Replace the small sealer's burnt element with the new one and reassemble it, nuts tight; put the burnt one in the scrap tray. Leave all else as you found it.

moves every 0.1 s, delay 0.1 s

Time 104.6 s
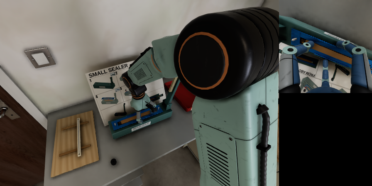C545 R503640353516599504404516477069t500457646i536521647m463521646e525522293

Ri501501500
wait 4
Rt500506500i495497500m505497500
R500500500501500500500t500512500i490494500m510494500
Rt500512500i490494500m510494500
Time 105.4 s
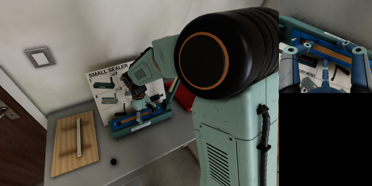C545 R503640353516599504404517477064t500460646i535520647m465520646e525522293

Rt500507500i499500500m504498500
R500500500t500499499i496499498m504499498
Rt500501498i491496497m509496497
Rt500503498i488494496m511495496
Rm511495497
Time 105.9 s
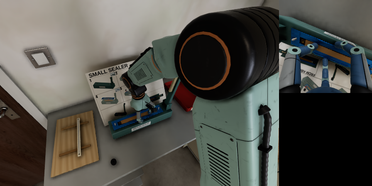C545 R503640353516599504404517477054t500468645i533517646m468517646e525522293

hold
Rt500497501i495501500m505499500
R500501500499500501500t500498501i495501500m505499500
R501501500499500502500t500499500i494500499m506499499
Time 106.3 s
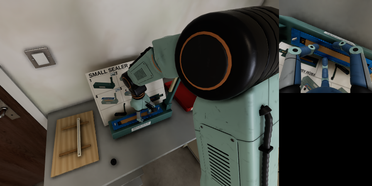C545 R503639353516599505404516477047t500471645i530513645m470515645e525522293

R501501500499501503500t500502499i493499498m507498498
R501500500499500503500i492499498m508497498
R501500500499500503500
R501499500499500502500t500501500
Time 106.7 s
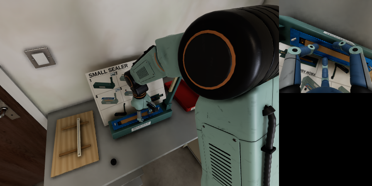C545 R503639353512599503404512477047t500471644i529513645m471515645e526521292

R501499500499500502500
R501498500500500503500
R501498500500500503500i492499498
R501498500499500503500
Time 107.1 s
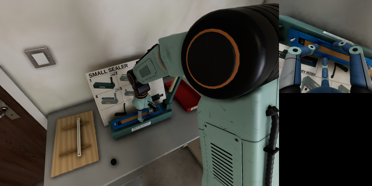C545 R503639353508600503403508477046t500472644i529513645m471515646e528521292

R500499500499500503500
R500498500499500503500
R501498500499500503500
R501498501499500503500i492499498
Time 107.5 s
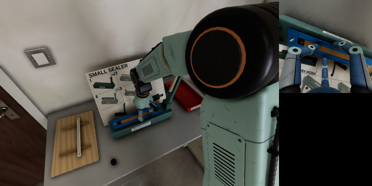C545 R503638353504600501403504476046t500472644i529513645m470514646e529521291

R501498500499500503500
R501497500
R500497500500501501500
hold
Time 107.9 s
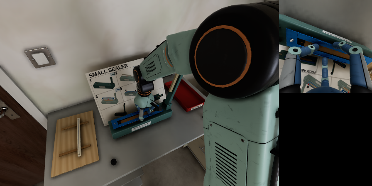C545 R503638353500600500403500476046t500472644i529513645m470515646e530520291

hold
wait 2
R500499500
R500497500500500499500
R500495500501500498500
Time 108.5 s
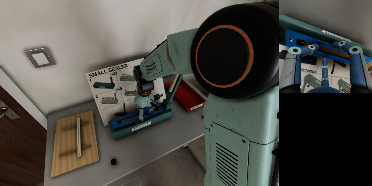C545 R503637353500600500403500477046t500472644i529513645m470515646e530520291

R500492500
R500489500
R500489500
R500493499
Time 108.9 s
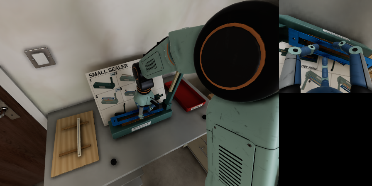C545 R503633353501600501403501477046t500472644i529513645m470514646e530519289

hold
hold
hold
R501491497
R504481492
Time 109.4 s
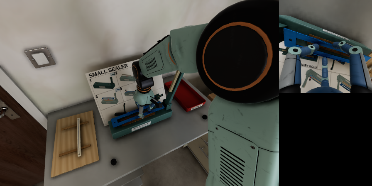C545 R503632353501600501403502477046t500472644i529513645m470514646e531519288

R512478480500499500500
R521482471500499499500
R532494475
R541507485501499499500
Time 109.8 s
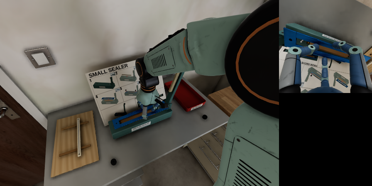C545 R508624345502600502403502476046t500472644i529513645m470514646e536514278

R544517496
R545522502
R544523504500500499500
R545522503
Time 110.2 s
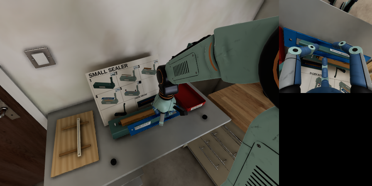C545 R527630341502600503403503475046t500472644i529513645m470514646e540512274

R546521501501499498500
R546521501
R545521500
R543520501
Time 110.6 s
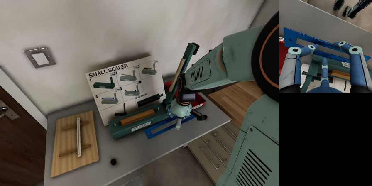C545 R547640342503600503403504475046t500472644i529513645m470514646e543514280

R533520501
R521520500
R510519500
R503516501501500499500
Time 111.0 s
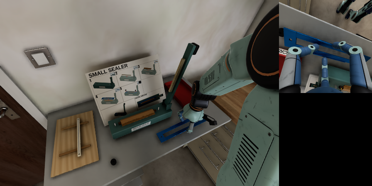C545 R561649342503600503403504475046t500472644i529513645m470514646e547517288

R500509501
R500503500
hold
hold
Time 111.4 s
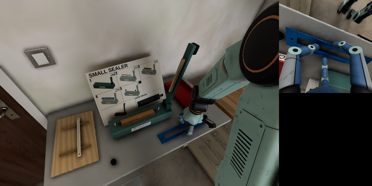C545 R562653342504600504403505475046t500472644i529513645m470514646e548519292

hold
hold
R500500500
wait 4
R500501500
R500502500
R499504500
R499504500
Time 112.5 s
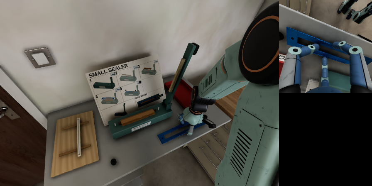C545 R562654342504600504403505475046t500472644i529513645m470514646e548519292

R500504500
R500505500
R500500500
hold
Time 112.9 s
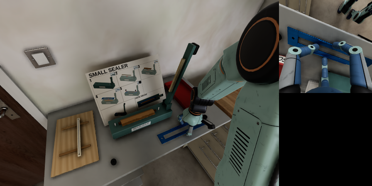C545 R562655342504600504403505475045t500472644i529513645m470514646e548520294

hold
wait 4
Rt500499500i494500498m507500498
Rt500494501i499503500m502503499
Rt500488502i505507501m495506501
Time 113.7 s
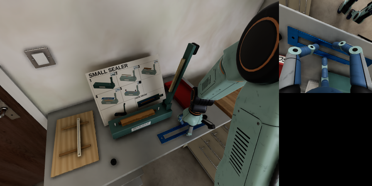C545 R562655342504600504403505475046t500472644i529513645m470514646e548520294

Rt500487502i507507501m493507501
Ri508507501
Ri505503501
Rt500499500
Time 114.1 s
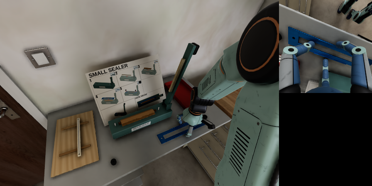C545 R562655342504600504403505475067t500458646i536521646m464521646e548520294

hold
R500495500i499500500
R500487500i499500500
R500477499
R500469499
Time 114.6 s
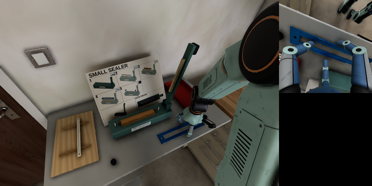C545 R562652342504600504403505475069t500458646i537522647m464521646e548519291

R501467500
R501473500
R500483500
hold
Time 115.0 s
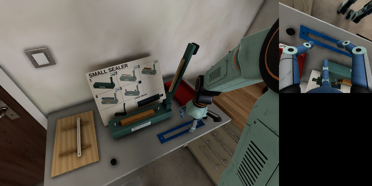C545 R562640342504600505403505475068t500458646i537521647m464521646e546514281

hold
hold
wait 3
Rt500494502i505503502m495503502
Rt500481503i516509503m484509503
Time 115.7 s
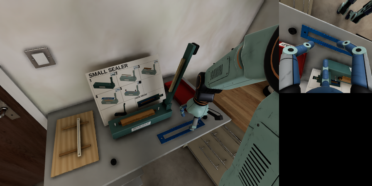C545 R562638342504600504403505475068t500458646i537521647m464521646e546514279

R500499500t500471502i527515501m473515501
Rt500469498i528516498m472516498
R500500500t500479497m480511497
hold
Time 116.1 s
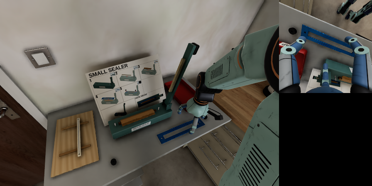C545 R562638342504600504403505475126t500429649i561536649m439535649e546514279

hold
hold
hold
R498490500t500505500i496497500m505497500
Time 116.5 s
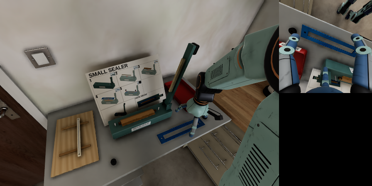C545 R562638342504600504403505475142t500418647i570541647m429541647e546514279

R493481499500501500500t500513500i490494500m511494500
R479479495500503500500
R465482493499506500500t500509499i491495499m509495499
R456486496499508501500t500506499i491495499m509495499
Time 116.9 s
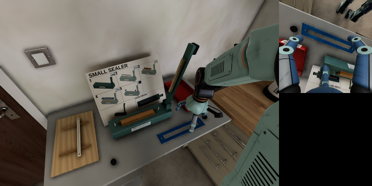C545 R558631341504600505403505477125t500430647i561535647m439535647e544512273

R452490500499508502500t500505500i491495500m510495500
R450494504499508502500t500505500i490494500m511494500
R450497508499508502500t500507500i490494500m511494500
R449498510499508502500t500508500i490494500m511494500
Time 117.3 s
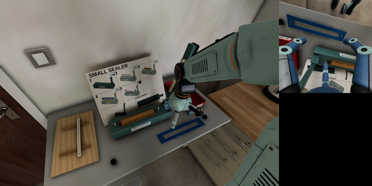C545 R538626341504600503401504489104t500437646i551529647m450529647e542511270

R448499510499508502500t500508500i490494498m511494497
R449499509499509502500t500508500i490494494m510494493
R449499509499509502500t500508500i490494491m511494489
R451499509499508502500t500509500i488494488m511494489
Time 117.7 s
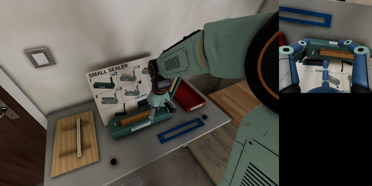C545 R516625345503600501400503501076t500447646i538521644m464521643e537513277

R456500508499507502500t500512495i490494492m510494493
R470504506500505502500t500512491i495497495m503498497
R484508503t500512488i498499498m503498499
R494507501t500512491i497499500
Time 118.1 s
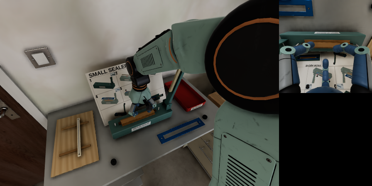C545 R498626348502600500401502512049t500461642i525515633m475514633e531517284

R498504501500500501500t500509495i498499500
Rt500500503i497498499m503498499
Rt500494503i499499500m501499500
Rt500499498
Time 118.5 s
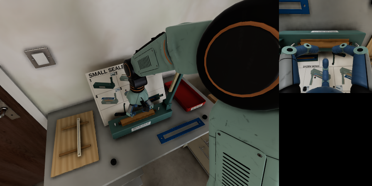C545 R496628349501600500401501512038t500472634i523513633m477513633e530518285

Rt500503496
hold
Rt500504500
Rt500503500
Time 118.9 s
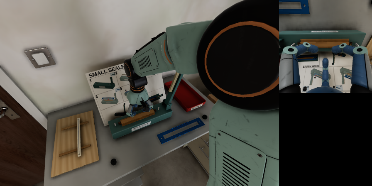C545 R496628349500600500401500512038t500471632i523513633m478513633e530517285

hold
hold
R499510500500501500500
R499520500
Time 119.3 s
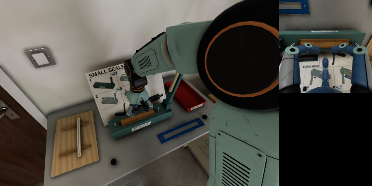C545 R496628349500600500401500513036t500474633i523513633m478513633e530517285

R499526501
R499528501
R500525500500501500500
R500518500
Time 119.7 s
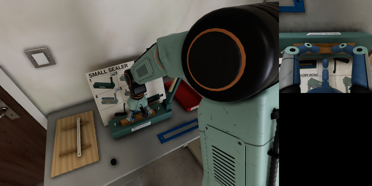C545 R495640349501600500401501513036t500474633i523513633m478513633e527521290

R500509500
hold
hold
hold
R500501500
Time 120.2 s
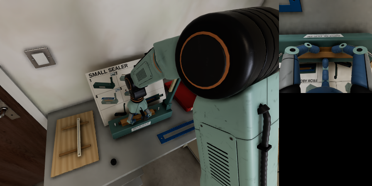C545 R495643349500600500401500514036t500474633i523513633m478513633e526522293

R500502501
R500504500
R500504500
R500500500
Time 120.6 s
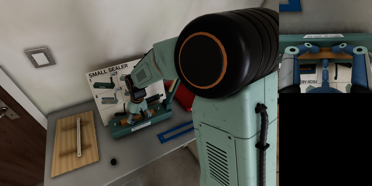C545 R495644349500600500401500514036t500474633i522513632m478513632e525523294

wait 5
Rt500502500i498499500m502499500
Rt500504500i496498500m504498500
Rt500504500i496498500m504498500
Rt500504500i496498500m504498500
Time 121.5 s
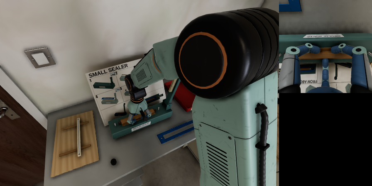C545 R495644349500600500401500514031t500477633i520512633m480511633e525523294

Rt500503500i496498500m500501500
Rt500501500i496498500
Rt500500499i497499498m503498498
R500501500t500501498i496498497m506496497
Ri497499498m505497498
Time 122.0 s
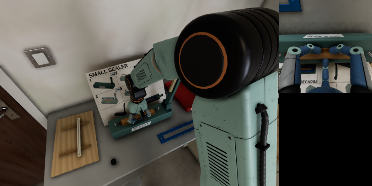C545 R495644349500600500401500514026t500479632i517509632m480511632e525522294

R500501500t500502499i496499498m506497498
hold
R500501500
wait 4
R500499500
R500496500
R500494500
R500494500
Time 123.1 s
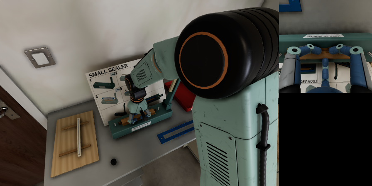C545 R495644349500600500401500514024t500480632i517508632m481510633e526522293

R500493500m506497497
R500491500
R500489500
R500489500
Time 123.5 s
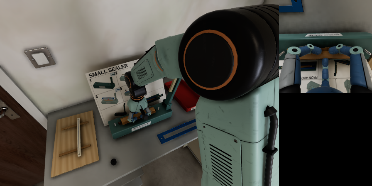C545 R495640349500600500401500514024t500480632i517508632m481510633e526521291

R500493500
hold
R500500500
hold
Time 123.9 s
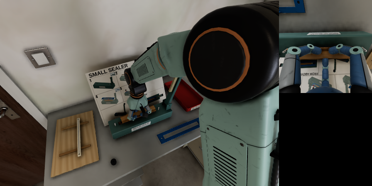C545 R495637349500600500401500514024t500480632i517508632m481510633e527520290

R500499499
R500493496
R500489491500499501500
R501494477i496501499
R501503464499499500500
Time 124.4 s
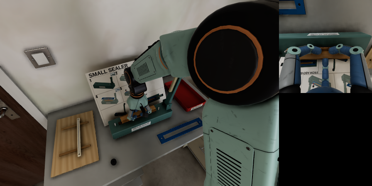C545 R495635347500600500401500513024t500480632i517508632m481510633e529519287

R500509458498499500500
R501513457
R501518458499499501500
R501522459498499501500
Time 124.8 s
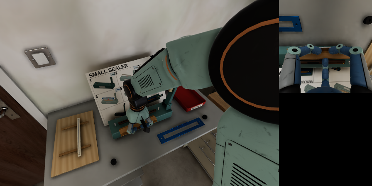C545 R496638330500600499401500512024t500480632i517508632m481510633e531515279

R500525464
R499526470
R499524480
R500521489499499501500
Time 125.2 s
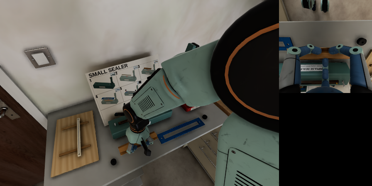C545 R496649314499600497401499512024t500480632i517508632m481510633e529515278

R500518496
R500515499
R500509500
hold
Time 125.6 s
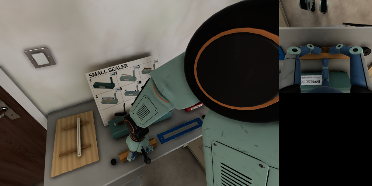C545 R495657311498600497401499511024t500480632i517508632m481510633e525518283

Rm506496496
hold
R500500500
R500502500
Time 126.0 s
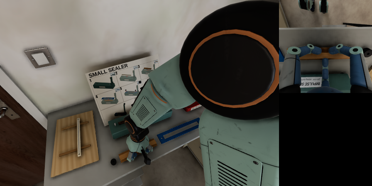C545 R495658311498600497401499511024t500480632i517508632m481510632e524518284

R500504500
R500504500
R500505500
R500505500
